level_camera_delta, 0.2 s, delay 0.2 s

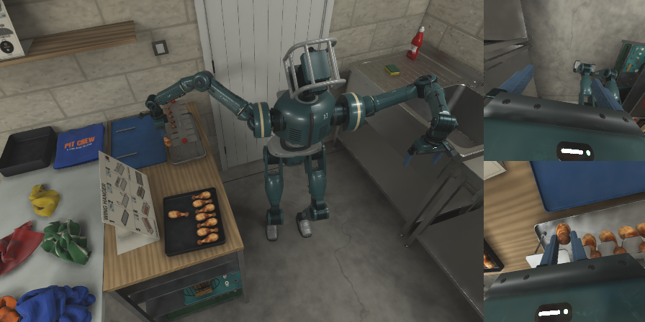R -492 1016 1168, 0 100 -1, -32 1 95, 23. L 688 900 787, 0 100 0, -100 0 -9, 110. Base. Camera 1998, -4 73 68, 100 6 0

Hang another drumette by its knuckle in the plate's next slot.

R501500506500500500499 L500500500 B500500500
